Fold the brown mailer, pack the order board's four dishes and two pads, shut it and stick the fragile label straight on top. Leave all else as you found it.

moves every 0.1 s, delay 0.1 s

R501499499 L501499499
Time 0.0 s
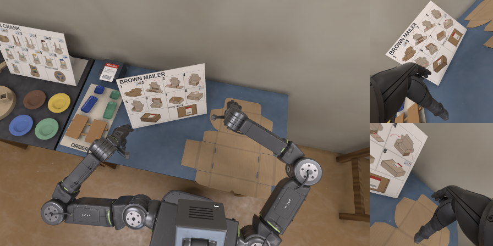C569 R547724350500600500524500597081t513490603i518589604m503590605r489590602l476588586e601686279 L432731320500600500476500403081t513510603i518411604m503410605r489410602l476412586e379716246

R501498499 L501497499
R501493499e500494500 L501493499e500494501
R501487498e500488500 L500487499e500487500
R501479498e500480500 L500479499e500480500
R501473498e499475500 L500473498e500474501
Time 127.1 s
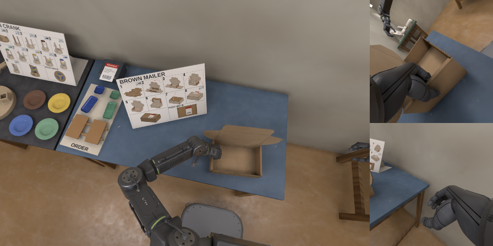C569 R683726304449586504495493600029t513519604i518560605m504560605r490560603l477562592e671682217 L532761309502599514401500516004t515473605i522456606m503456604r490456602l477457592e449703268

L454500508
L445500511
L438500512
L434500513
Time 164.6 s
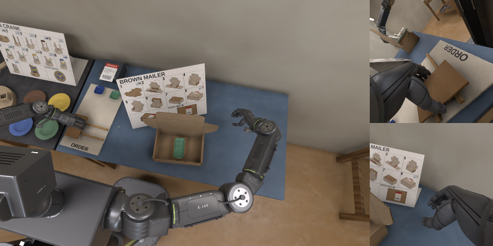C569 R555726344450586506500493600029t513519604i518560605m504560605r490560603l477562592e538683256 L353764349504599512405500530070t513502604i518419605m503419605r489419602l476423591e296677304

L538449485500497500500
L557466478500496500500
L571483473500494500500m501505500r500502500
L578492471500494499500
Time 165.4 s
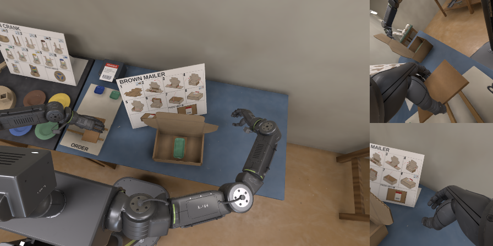C569 R555726343450586506500493600029t513519604i518560605m504560605r490560603l477562592e538683256 L388747337501599512402499521070t513502604i518419605m504419605r489419602l476424591e301678311

L581498469500494499500
L581499469501494499500
L582499471501494498500
L582499473501494498500t499485501m500505500
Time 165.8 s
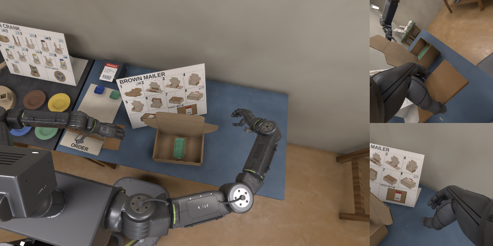C569 R555726343450586506500493600029t513519604i518560605m504560605r490560603l477562592e538683256 L414747327500599512401499515070t513502604i518419605m504419605r489419602l476424591e318690325

L583499480500495499500
L584499487500497499500
L585499493
L586499497e588507504
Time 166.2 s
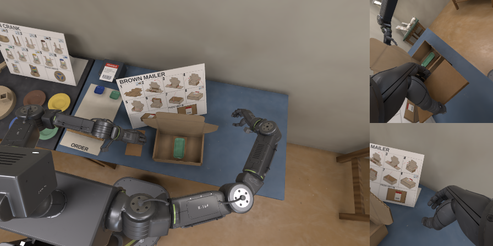C569 R555726343450586506500493600029t513519604i518560605m504560605r490560603l477562592e538683256 L441746321500599512400499509071t513502604i518419605m503419605r489419602l476424591e344702332

L585499498e586501499
L585500498
L584503496
L579506494
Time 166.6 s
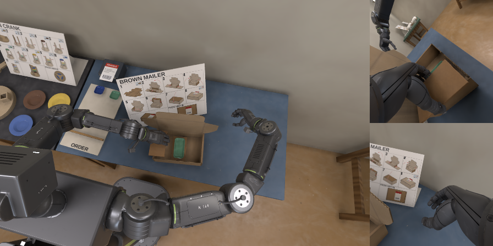C569 R555726343450586506500493600029t513519604i518560605m504560605r490560603l477562592e538682256 L469747321500599511400499509071t513502604i518419605m503419605r489419602l476424591e372703333

L556505494
L531503495
hold
hold
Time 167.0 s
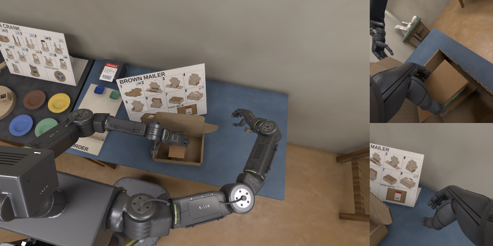C569 R555726343450586506500493600029t513519604i518560605m504560605r490560603l477562592e538682256 L490748320500599511400499509071t513502604i518419605m503419605r489419602l476424591e392702328

hold
hold
L499522500
L499542500
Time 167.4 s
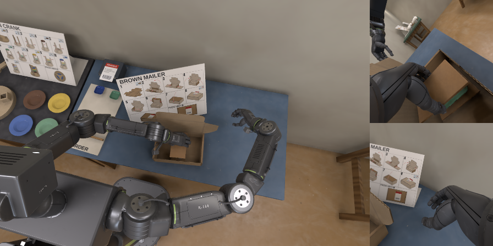C569 R555726343450586506500493600029t513519604i518560605m504560605r490560603l477562592e538682256 L491748320501599512400500509071t513502604i518419605m503419605r489419602l476424591e393703327

L498547500
L498537499t500489501i500507501m500504500
L498521499t500496500i500502500m500501500r500501500
Lt500501500i500499500m500499500r500499500
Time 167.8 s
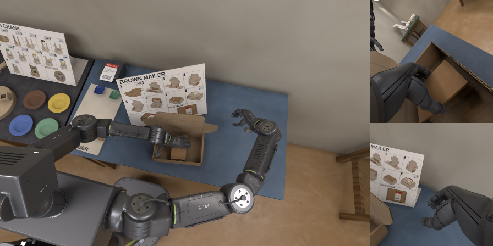C569 R555726343450586506500493600029t513519604i518560605m504560605r490560603l477562592e538682256 L491761320501599512400500509071t513502604i518419605m503419605r489419602l476424591e393708323

Lt500501500i500498500m500498500r500498500l500499499
Lt500501500i500498500m500498500r500497500l500498499
Lt500502500i500498500m500497500r500497500l500496499
Lt500505500i500496500m500495500r500495500l500495498
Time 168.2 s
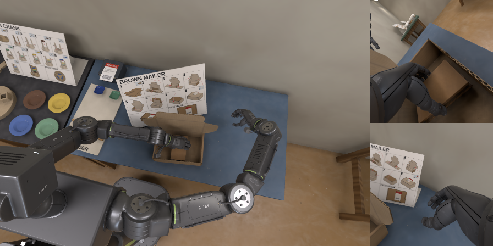C569 R555726343450586506500493600029t513519604i518560605m504560605r490560603l477562592e538682256 L491763320501599512400500509075t513505604i518417605m503417605r489417602l476423591e393709323

Lt500506499i500494499m500494500r500494500l500490495
hold
hold
hold
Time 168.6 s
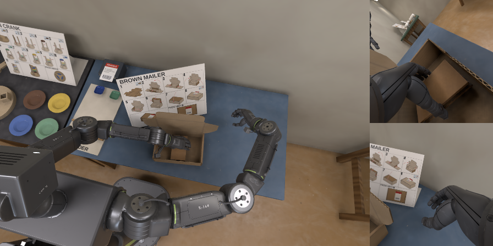C569 R555726343450586506500493600029t513519604i518560605m504560605r490560603l477562592e538682256 L491764320501599512400500509081t512510603i518411604m503411605r489411602l477415587e393709323

hold
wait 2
L497495499
L491473498e494489512
L482450498
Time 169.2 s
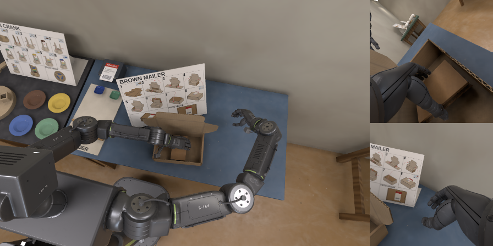C569 R555726343450586506500493600029t513519604i518560605m504560605r490560603l477562592e538682256 L491763320501599512400500509081t512511603i518411604m503411605r489410602l476412586e393709323

L463442500501501500500
L445450503t500492501i500507501m500503500r501503500l500502501
L428469506502502500500i500508501m500505500r501505500l500504502
L418485509502502500500t500494501m500505500r500505500l500504502
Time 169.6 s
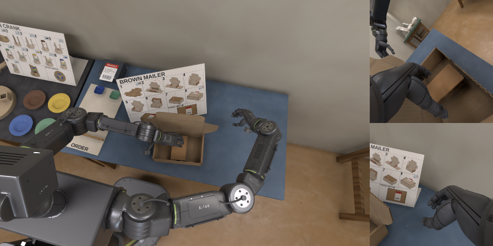C569 R555726343450586506500493600029t513519604i518560605m504560605r490560603l477562592e538682256 L479746320502599513400501510081t513507604i518415605m503412605r489412602l477414587e384704330

L413496509502502500500m500505500r500505500l500502501e417493512
L411501510502503501500
L411503512502503501500
L412503515502503501500
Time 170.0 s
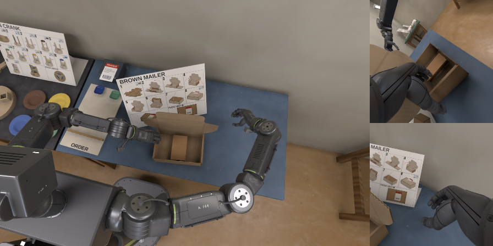C569 R555726343450586506500493600029t513519604i518560605m504560605r490560603l477562592e538683256 L452745323503599516401501512073t513503604i518419605m503418605r490417602l477419589e358702335

L413503520502502501500
L414503525502502501500
L415503529502502500500
L417502533502503500500
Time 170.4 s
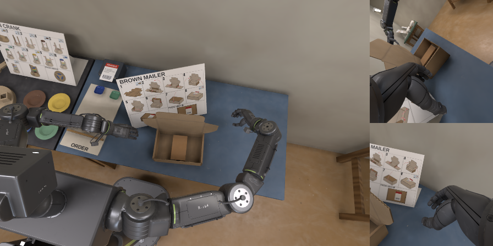C569 R555726343450586506500493600029t513519604i518560605m504560605r490560603l477562592e538683256 L424746330504598519401501515073t513503604i518419605m503418605r490418602l477419589e329695330

L423503542502502500500
L431503552502502500500
L442505564503502500500
L453505573503502500500
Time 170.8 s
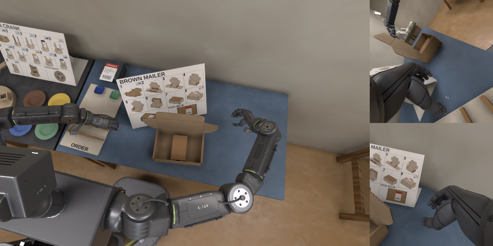C569 R555726343450586506500493600029t513519604i518560605m504560605r490560603l477562592e538683256 L400747344504598521402501518073t513503604i518419605m503418605r490418602l477419589e309684320

L460505578503502500500
L463505580503502500500
L465505580503502499500e519505517
L465505580503502499500
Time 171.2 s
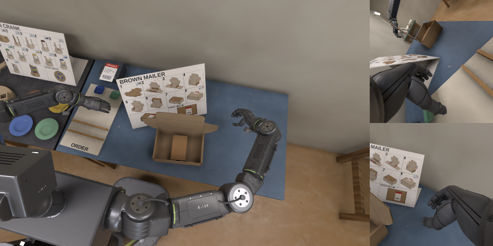C569 R555726344450586506500493600029t513519604i518560605m504560605r490560603l477562592e538683256 L387749369505597523402500521073t513503604i518419605m503418605r490418602l477419589e308682320

L465505580504502499500
L467505575504502500500
L476504553
L487502528
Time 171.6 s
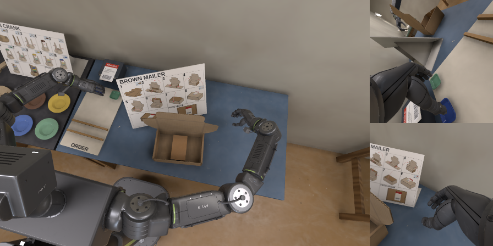C569 R555726343450586506500493600029t513519604i518560605m504560605r490560603l477562592e538683256 L376751394507596526403501523072t513503604i518419605m503418605r490418602l477419589e318685327

hold
hold
hold
hold
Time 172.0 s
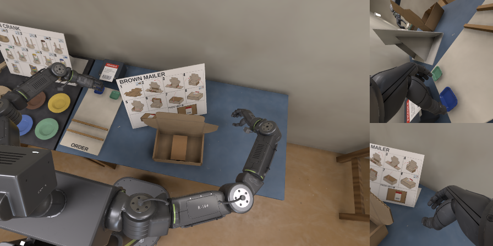C569 R555726343450586506500493600029t513519604i518560605m504560605r490560603l477562592e538683256 L373751399507596527403500524072t513503604i518419605m503418605r490418602l477419589e322686330

L498519505500501500500
L497536511
L498544514
L500540514
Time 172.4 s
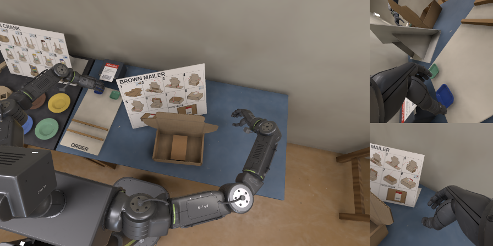C569 R555726343450586506500493600029t513519604i518560605m504560605r490560603l477562592e538683256 L373758401507596526403500525072t513503604i518419605m503418605r490418602l477419589e326689331

L500531510
L500522506t500497500i500504500m500503500r500502500l500503501
Lt500491500i500510500m500509500r500508500l500508502
L500505500t500488500i500513500m500512500r500512500l500509502
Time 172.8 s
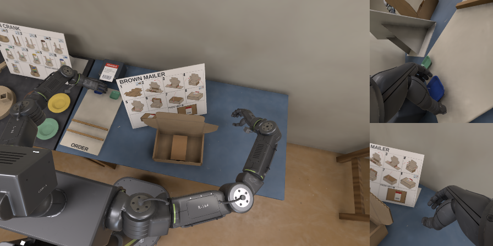C569 R555726343450586506500493600029t513519604i518560605m504560605r490560603l477562592e538683256 L373768405507596526403501525069t513502604i518421605m503420605r490419602l477422590e339695334

Lt500489500i500506500m500511500r500511500l499505500
Lt500495500i500506500m500505500r500505500
Lt500499500i500502500m500499500r500505500l499501499
Lt500495500i500505500m500501500l500502499
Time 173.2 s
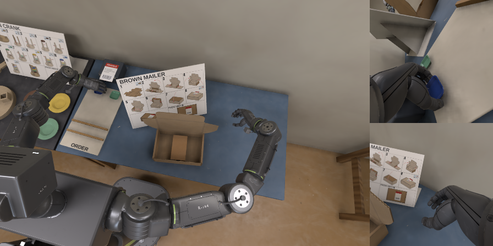C569 R555726343450586506500493600029t513519604i518560605m504560605r490560603l477562592e538683256 L373768405507596526403501525051t513492605i518427605m503429605r490430602l477430592e342696335

Lt500491500i500506501m500502500
L499499499t500492500m500504500
L498488495i500507500m500506499r500502500l500502500
L498475490i500508499e463485493
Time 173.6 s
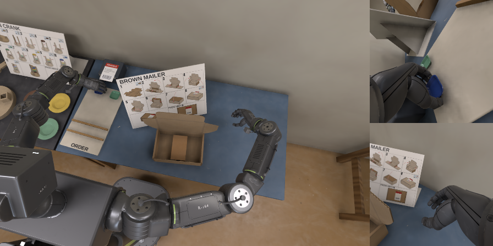C569 R555726343450586506500493600029t513519604i518560605m504560605r490560603l477562592e538683256 L373768405507596526403500525049t513489605i518429606m503428606r490433602l477433591e342696335

L501457477t499493499i500505499r500502500e443474486
L506448462t499491499i500503500e436468479
L516455444500499499500t500490499i500503500m500505499r500502500l500502500e438470473
L524469430499498499500t500493499i500503500m500505500r500503500e448475472
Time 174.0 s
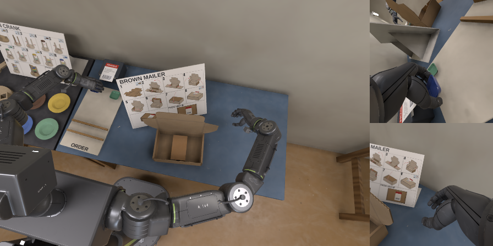C569 R555726343450586506500493600029t513519604i518560605m504560605r490560603l477562592e538682256 L374756398506596527403499524042t512487604i518433605m503431605r490436602l477434591e326689331

L531482421499497499500t500497500r500503500l500503500
L534488418499496499500t500498500i500502500m500504500
L535491417499496498500t500499500i500501500
L535491417499497498500i500500501m500502500
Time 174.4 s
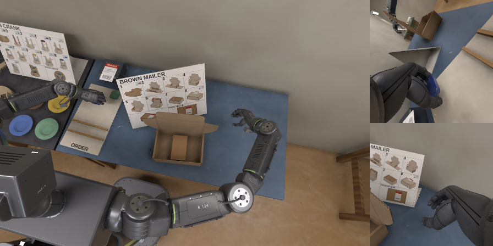C569 R555726343450586506500493600029t513519604i518560605m504560605r490560603l477562592e538682256 L384750374504596528402498520042t513488604i518434605m503432605r490438602l477437591e311682322

L536492417499497498500t499499500
L539492419499497499500i500499500
L547493426499497499500
L557494436499496499500t500499500
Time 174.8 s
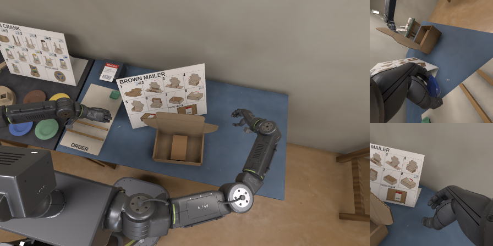C569 R555726343450586506500493600029t513519604i518560605m504560605r490560603l477562592e538682256 L396748349503596528401498516044t512489604i518433606m503432606r490438602l477437591e306681317

L568496448499496498500i500501500
L575497457499496498500e560542530
L579498464500496498500e572543529
L580498467500496499500t500499500e581540525
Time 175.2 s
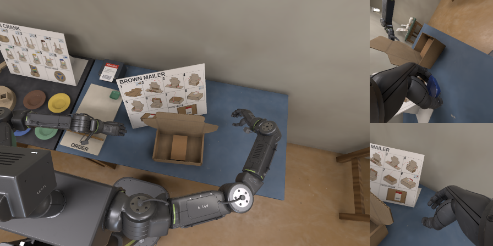C569 R555726343450586506500493600029t513519604i518560605m504560605r490560603l477562592e538682256 L418747332503596527401499513044t512489604i518434605m503432606r490438602l477437591e318691324

L582498473
L583498478
L584498483
L585498487501500499500
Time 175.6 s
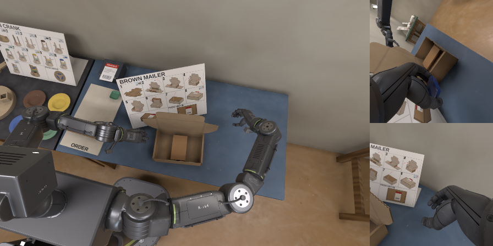C569 R555726343450586506500493600029t513519604i518560605m504560605r490560603l477562592e538683256 L445747324502596527400499509044t512489605i518434605m503432606r490439602l477437591e345703332

L586498492
L586499497
L585502503e581493486
L579506507e574489482
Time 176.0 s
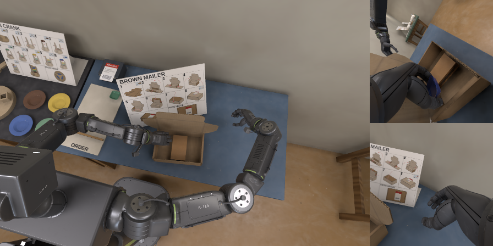C569 R555726343450586506500493600029t513519604i518560605m504560605r490560603l477562592e538683256 L473747322502596527400499509044t513489605i518434605m503432606r490439602l477437591e373707331

L555505507
L529503504
hold
hold
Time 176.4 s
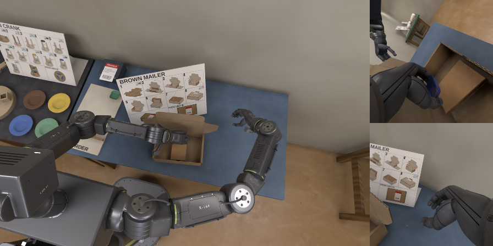C569 R555726343450586506500493600029t513519604i518560605m504560605r490560603l477562592e538682256 L491748324502596527400499509044t513489605i518434605m503432606r490439602l477437591e392704327

hold
hold
L500513500
L499525499501500500500
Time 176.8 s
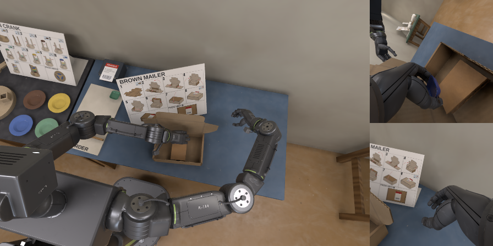C569 R555726343450586506500493600029t513519604i518560605m504560605r490560603l477562592e538682256 L491749325503596527400500509044t513489605i518434605m503432606r490439602l477437591e393704326

L498529499
L498525499502500499500
L498519499
L499515498
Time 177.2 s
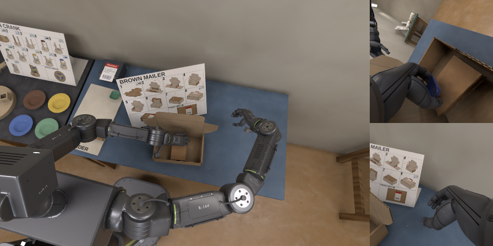C569 R555726343450586506500493600029t513519604i518560605m504560605r490560603l477562592e538682256 L491757325503596529400500509044t513489605i518434605m503432606r490438602l477437591e393707324

L499509499
Lt500499500
Lm500501500
Lt500501500i500499500m500499500r500499500l500499500
Lt500502500i500498500m500498500r500498500l500498500
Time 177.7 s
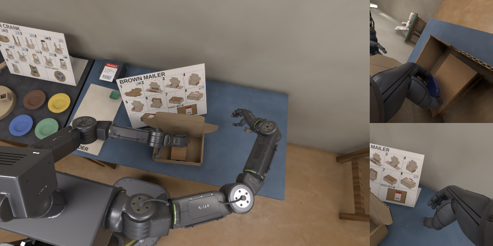C569 R555726343450586506500493600029t513519604i518560605m504560605r490560603l477562592e538682256 L491760324503596529400501509044t513489605i517434605m503432606r490438602l477437591e393709323

L498501500500500501500t500503500i500497500m500498500r500497500l500497500
Lt500503500i500496500m500497500r500497500l500497500
Lt500506500i501492500m500495500r500493500l500493500
L499501499t500512500i501486500m500491500r500485500l500485498
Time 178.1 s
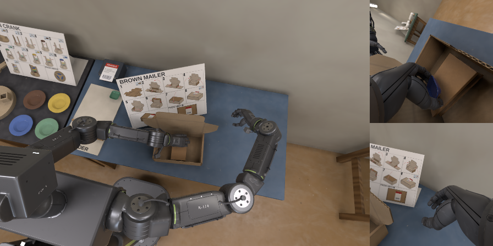C569 R555726343450586506500493600029t513519604i518560605m504560605r490560603l477562592e538682256 L491760325503596529400500509048t512491604i517433605m503430606r490436602l477435592e393709323

Lt501512500i501485500l500487498
Li501488499
L499497498t500501499i500495499m500499499
L496486495t500497500i500501500
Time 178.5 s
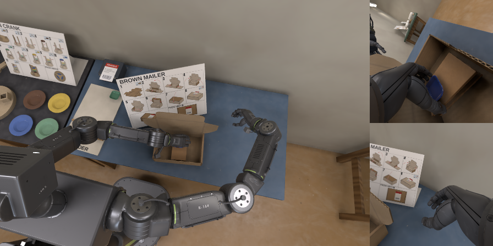C569 R555726343450586506500493600029t513519604i518560605m504560605r490560603l477562592e538682256 L491761325503596529400500509072t513503605i518417605m503421606r490421602l477420590e393709323

L492472491i499505501
L478458487
L461452487499500500500t500499500i500503500e469489523
L440462492499502500500e450491526
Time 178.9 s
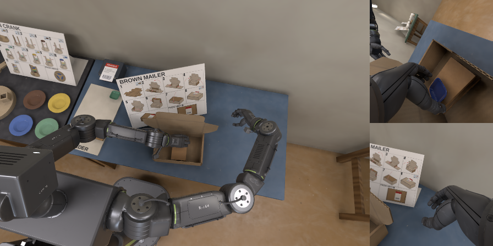C569 R555726343450586506500493600029t513519604i518560605m504560605r490560603l477562592e538682256 L489754322503596529400500509068t513501604i517420605m503421605r490421602l477420590e391708325

L424478500498503501500t500502500i500498500m500497500r500497500l500498499
L415492506497503501500t500503500
L411499509497503501500
L411502511497503502500
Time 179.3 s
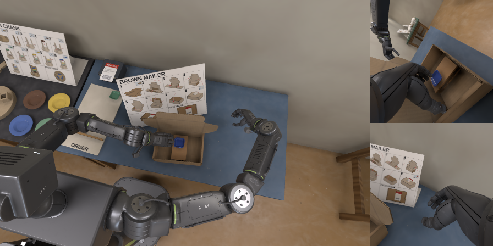C569 R555726343450586506500493600029t513519604i518560605m504560605r490560603l477562592e538683256 L468744321504596528401501512071t513502604i518419605m503419605r489419602l477418589e371706332

L411503512497503502500
L412503517497504502500e410472493
L413502522497504502500
L414502528496504501500
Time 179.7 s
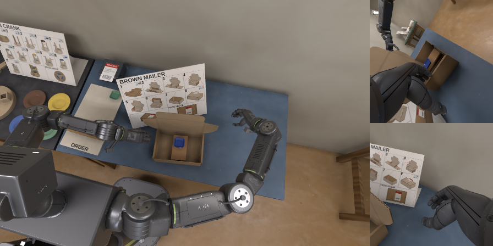C569 R555726343450586506500493600029t513519604i518560605m504560605r490560603l477562592e538683256 L440745325504597525401500515072t513503604i517419605m503419605r490418602l477418589e342702332

L416502532496503501500
L419501538497503501500
L424501545497503501500
L435500557497503501500
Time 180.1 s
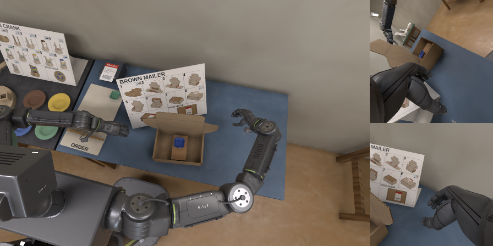C569 R555726343450586506500493600029t513519604i518560605m504560605r490560603l477562592e538683256 L413746334504598521402500520072t513503604i517419605m503418605r490418602l477418589e316689324

L448500569497503500500
L466501579497503500500
L481503585498503500500
L495505587498503500500
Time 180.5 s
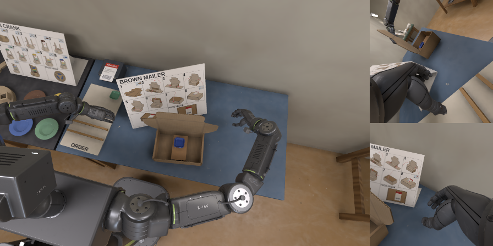C569 R555726343450586506500493600029t513519604i518560605m504560605r490560603l477562592e538683256 L395747354504598518403500524072t513503604i517419605m503419605r490418602l477418589e309681320

L505508587498503501500e556515536
L511509585498503501500e570514539
L514509581499503501500e583512538
L511506558e567507527
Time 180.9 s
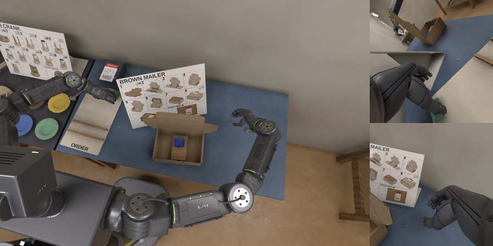C569 R555726344450586506500493600029t513519604i518560605m504560605r490560603l477562592e538683256 L394750383504599514404500528072t513503604i517419605m503418605r490418602l477418589e325686331

hold
hold
hold
hold
